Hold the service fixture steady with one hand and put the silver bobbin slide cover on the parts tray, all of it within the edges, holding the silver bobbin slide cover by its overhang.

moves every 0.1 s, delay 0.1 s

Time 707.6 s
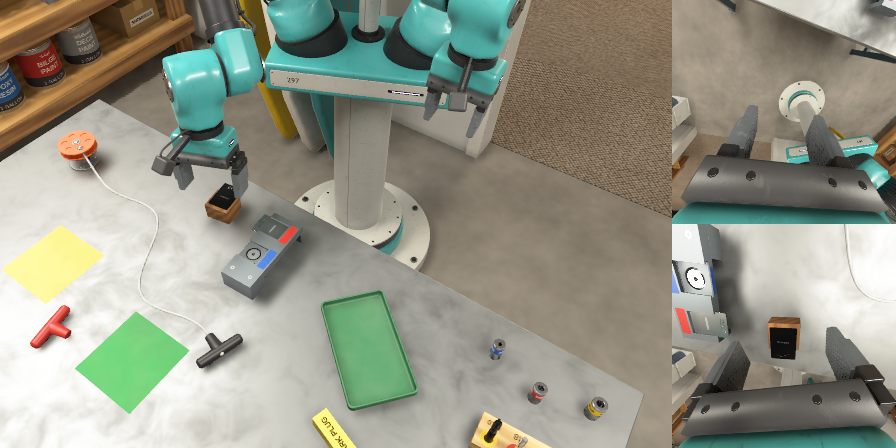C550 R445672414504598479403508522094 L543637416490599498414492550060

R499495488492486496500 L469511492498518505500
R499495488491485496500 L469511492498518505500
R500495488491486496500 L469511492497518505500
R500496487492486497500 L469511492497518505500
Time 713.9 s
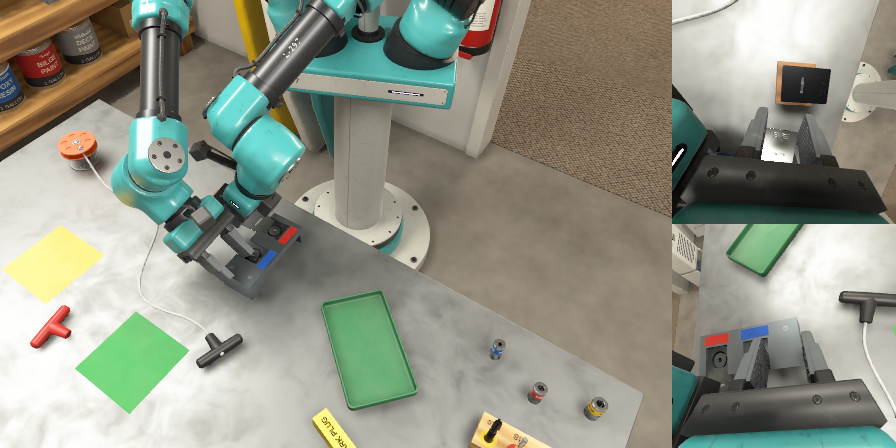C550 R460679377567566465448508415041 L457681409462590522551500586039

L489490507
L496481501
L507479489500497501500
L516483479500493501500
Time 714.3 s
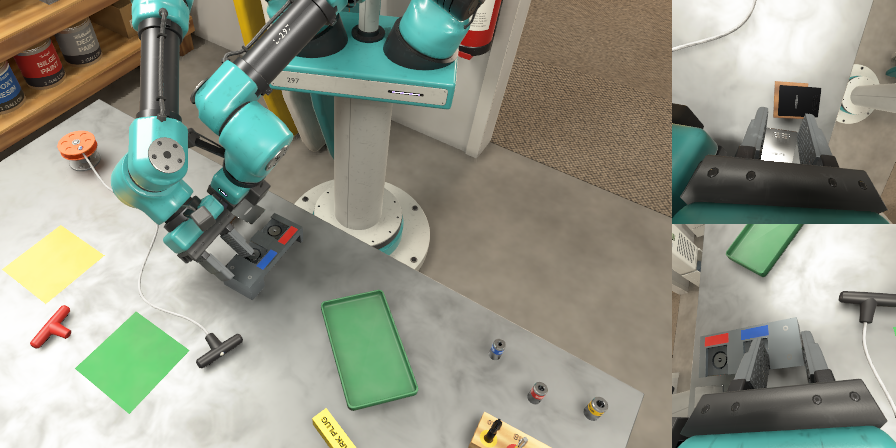C550 R460679377567566465448508415041 L453675410462590522550500586039

L522489472501488502500
L524494469501484502500
L525497467500483502500
L525497466500483503500
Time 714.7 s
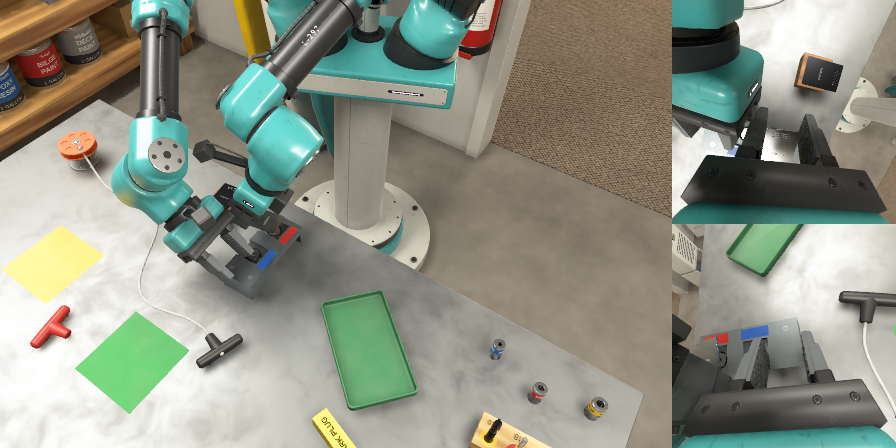C550 R460679377566566465447508415041 L463671399456589515533501594039

L527497464500481503500
L526498466500482503500
R500500500500500500500 L528498464500482503500
L530501462500483502500
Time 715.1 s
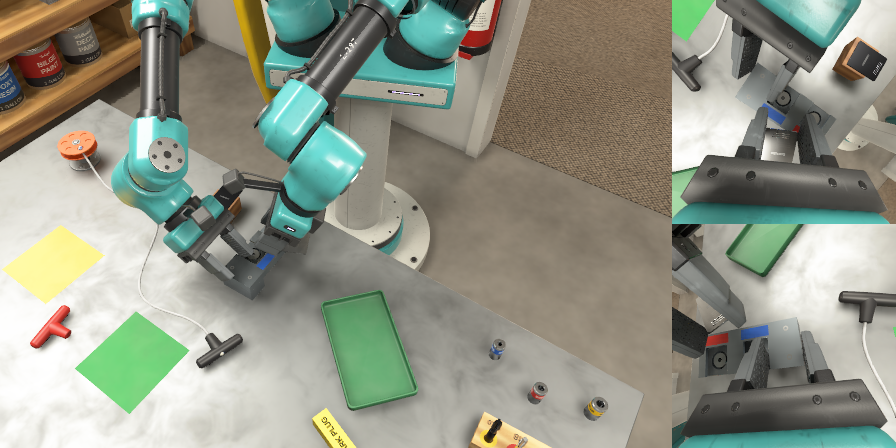C550 R460679377566566465447508415041 L475670384450586502507501600039

R500500500 L532504460500485502500
L532506459500487502500
L532508459500489502500
L531510460500490501500
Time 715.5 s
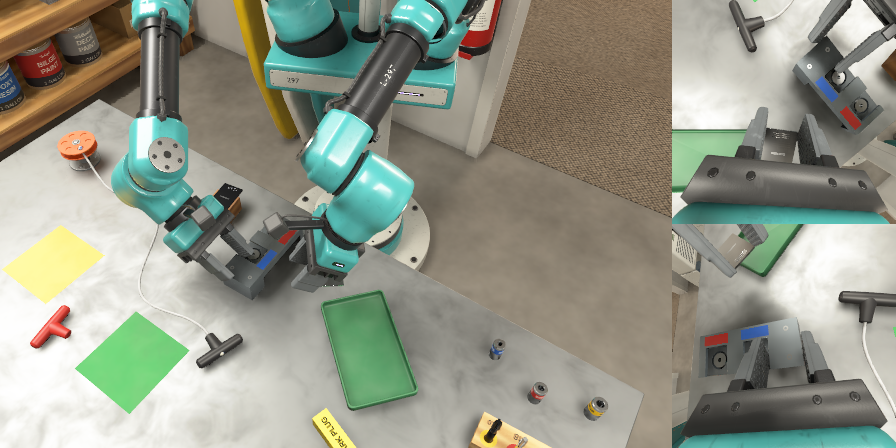C550 R460679377566566465447508415041 L489672367448585491485501599039

L530513463500492501500
L526514467500494501500
L519513477
L511511486
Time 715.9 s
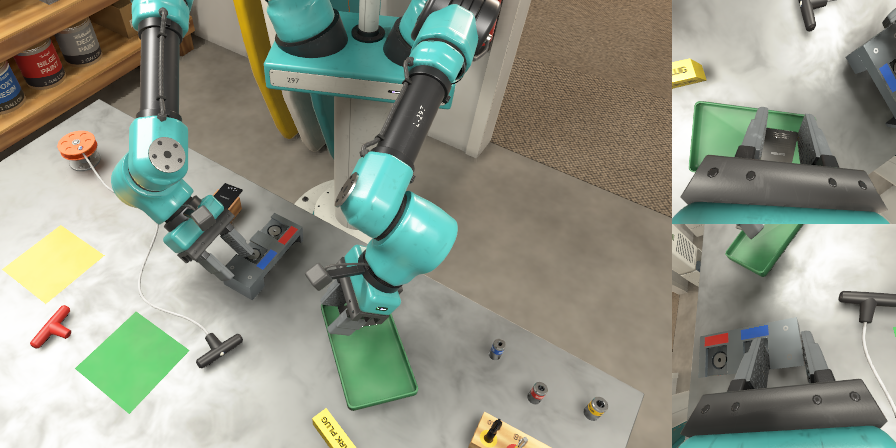C550 R460679377566566465447508415041 L502677352447584486475500597039

L505506493499499500500
L502503497
hold
L500501500
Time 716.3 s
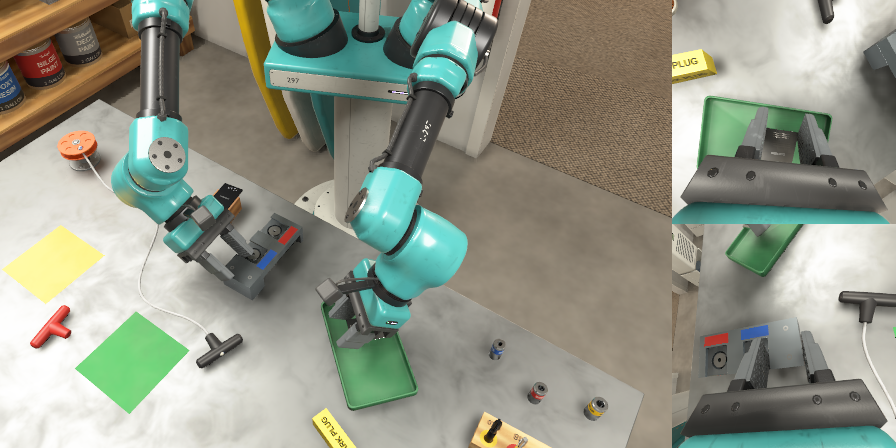C550 R460679377566566465447508415041 L504680349448584485474501596039

hold
L500500500
L500501500
L501505500501500500500
L502510500
L501512499
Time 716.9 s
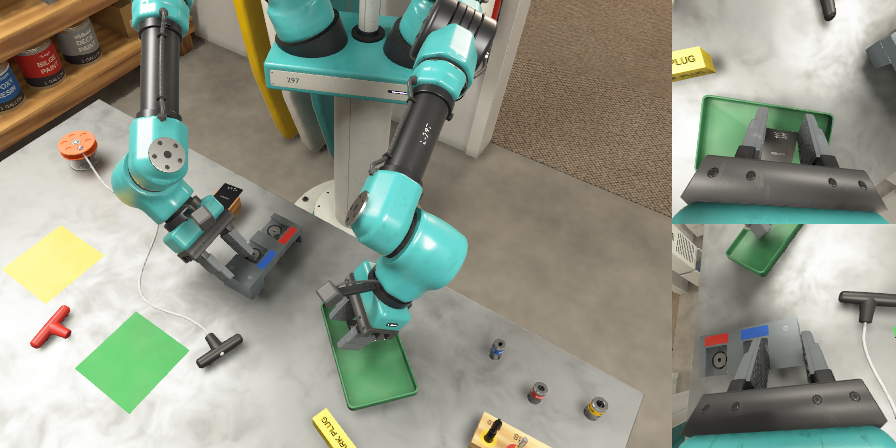C550 R460679377566566465447508415041 L504681349448584486474500596039

L501511499
L501508500
L501505500500499499500
hold
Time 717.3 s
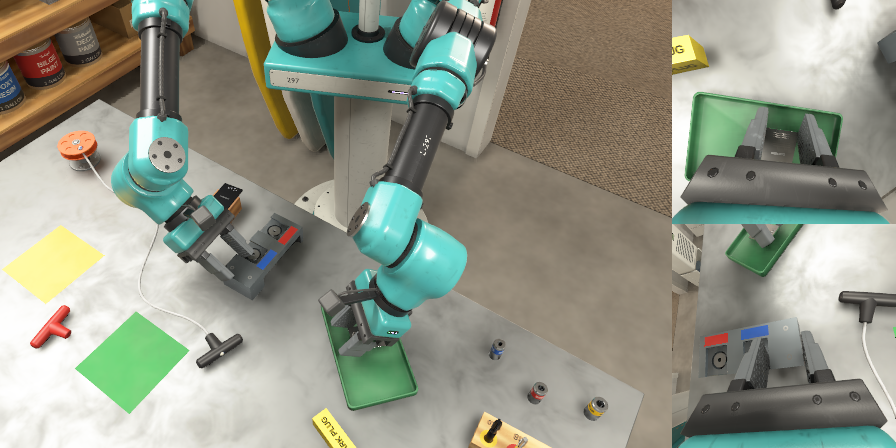C550 R460679377566566465447508415041 L505686349448584486474500596039

hold
hold
R500500500500500500515 L500500500500500500510
hold
hold
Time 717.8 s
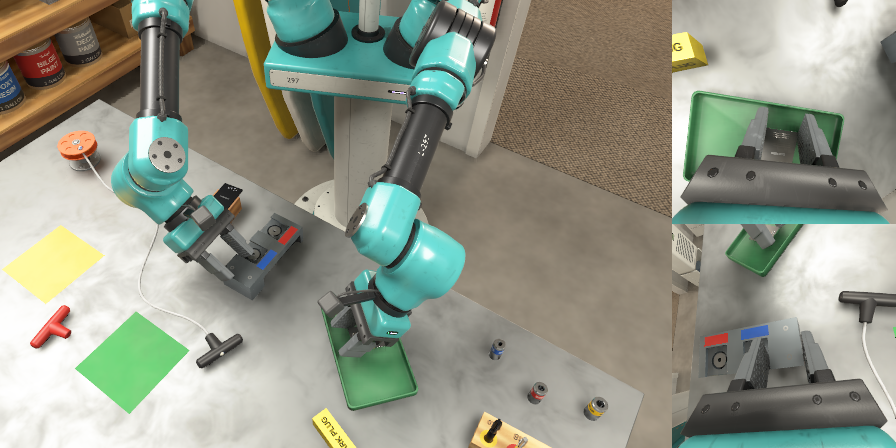C550 R460679377566566465447508415042 L505686349448584486473500596042

hold
R497497502 L500494500
R491491505 L501483500
R483483509500500500538 L509473502501500498540
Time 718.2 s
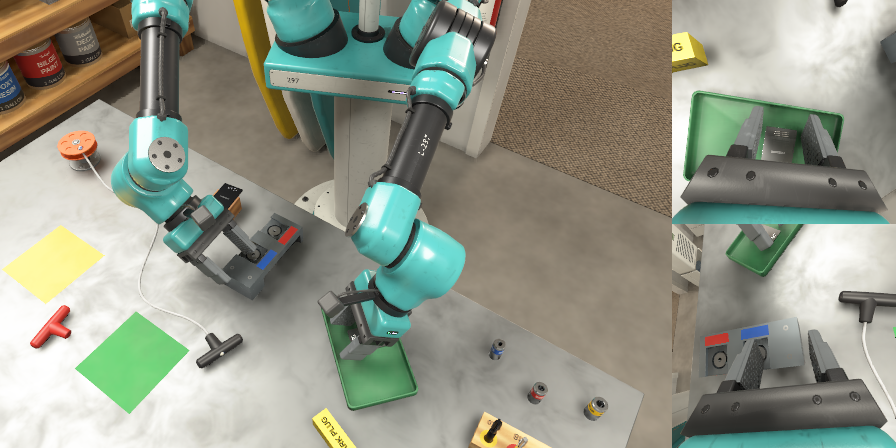C550 R460678378566566465447508415056 L505685349448584486473500596049

R477477512 L522468506502501495540
R475475514 L532467508502500492540
R475475514 L536469509502500491535
R479479512 L531475508502500491500
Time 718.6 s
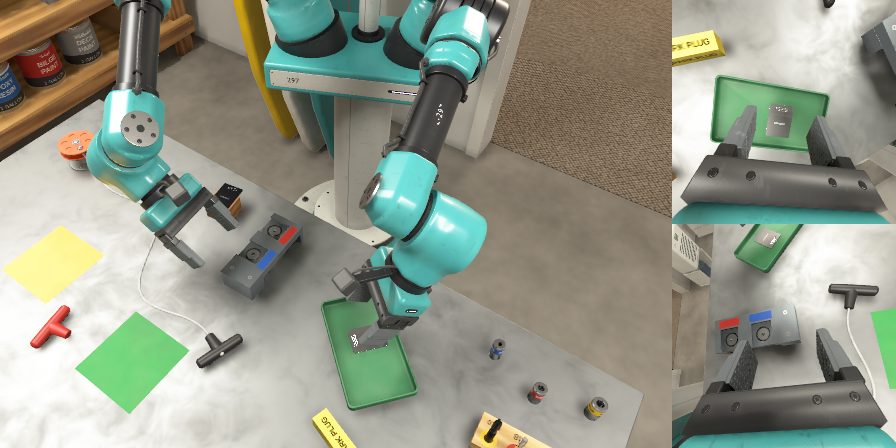C550 R451669382566566465447508415078 L513672351454588487473500596067

R484485509 L524482505502500493500
R491491505 L514490503
hold
R500499500
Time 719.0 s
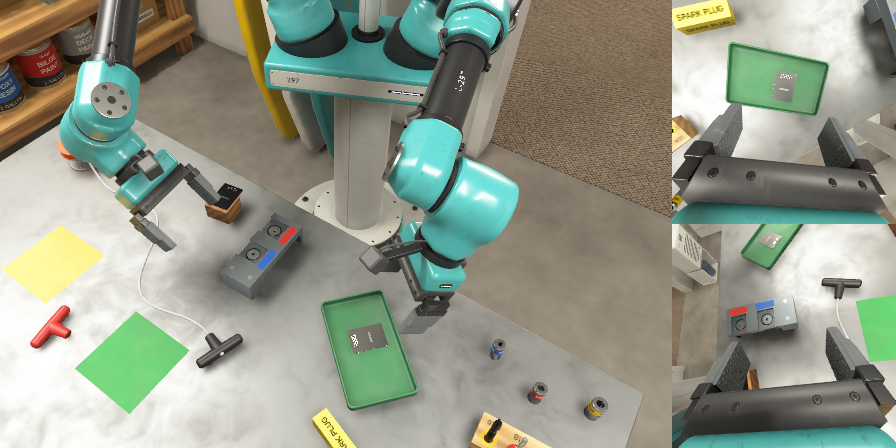C550 R443662386566566465447508415094 L524664354462592490473500596093

L500500500
hold
hold
hold
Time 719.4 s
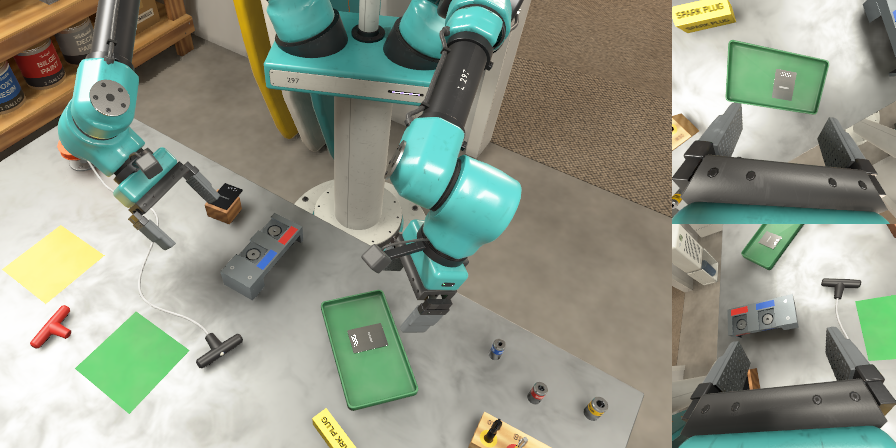C550 R443662386566566465447508415094 L524664354462592490473500596093

hold
hold
hold
hold
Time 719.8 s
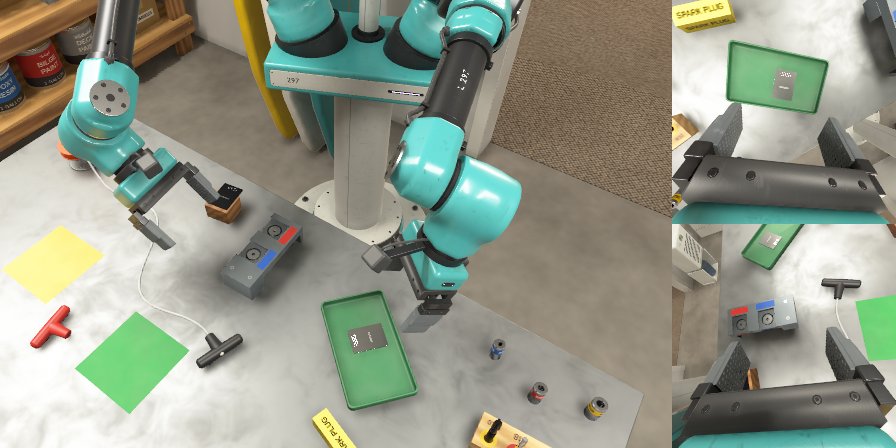C550 R443662386566566465447508415094 L524664354462592490473500596093

done
